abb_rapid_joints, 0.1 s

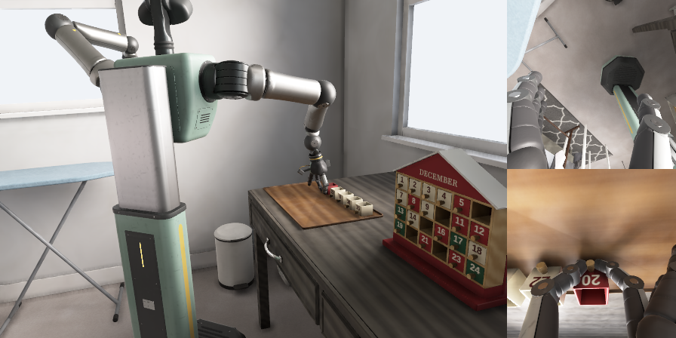R joints 78 45 -110 73 -60 -12 81, 587 -402 803, 11 -17 -98, 78 62 -2, 7, tips 0 -15 145, 23 102 130, 0 10 147, -23 99 132. L joints 8 132 0 125 -70 39 -141, 360 431 1196, 0 0 -100, 0 -100 0, 126, tips 0 76 145, 23 -74 147, 0 -74 147, -23 -74 147. Torso joints 796. Base. Camera -940 -756 1303, 88 41 -24, 40 -91 -5
T_ROB_R: MoveAbsJ [78.4,44.6,-109.9,73.2,-60.1,-12.2,81.4], vmax, fine, tool0;
T_ROB_R: g_MoveTo 7.2;
T_ROB_R: Set_thumb [0.0,-14.7,144.9];
T_ROB_R: Set_index [23.0,101.8,129.7];
T_ROB_R: Set_middle [0.0,10.2,146.8];
T_ROB_R: Set_ring [-23.0,99.3,132.2];
T_ROB_L: MoveAbsJ [8.3,132.0,0.0,125.1,-70.2,38.7,-141.0], vmax, fine, tool0;
T_ROB_L: g_MoveTo 126.1;
T_ROB_L: Set_thumb [0.0,75.7,144.9];
T_ROB_L: Set_index [23.0,-74.0,146.6];
T_ROB_L: Set_middle [0.0,-74.0,146.6];
T_ROB_L: Set_ring [-23.0,-74.0,146.6];
Set_torso [795.9];
Set_base [0.0,0.0,0.0];

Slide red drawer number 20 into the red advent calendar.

T_ROB_R: MoveAbsJ [78.9,44.9,-109.7,73.9,-60.8,-12.3,81.7], vmax, fine, tool0;
T_ROB_R: g_MoveTo 0.0;
T_ROB_R: Set_thumb [0.0,5.1,135.5];
T_ROB_R: Set_index [23.0,96.4,134.0];
T_ROB_R: Set_middle [0.0,-19.7,128.7];
T_ROB_R: Set_ring [-23.0,93.3,137.2];
T_ROB_L: MoveAbsJ [8.4,132.0,-0.1,125.2,-70.2,38.7,-141.0], vmax, fine, tool0;
Set_base [0.0,-0.1,0.0];
